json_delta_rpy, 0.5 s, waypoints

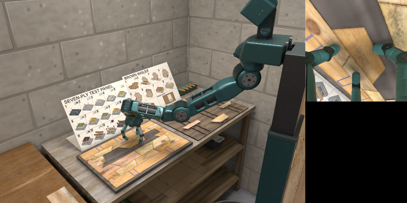R 595 192 44, 5 -1 -100, -27 96 -3, 71, tips 0 -43 153, 38 22 152, -38 22 152. Base. Camera -203 1150 867, 51 -74 -44, -83 -56 -3

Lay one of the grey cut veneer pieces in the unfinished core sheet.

{"arm": {"position": {"x": -0.9, "y": 0.2, "z": 37.4}, "thumb": {"thumb_x": 0.0, "thumb_y": -0.2, "thumb_z": 0.0}, "index": {"index_x": -0.1, "index_y": -0.4, "index_z": 0.1}, "middle": {"middle_x": 0.6, "middle_y": 0.2, "middle_z": 0.2}}}
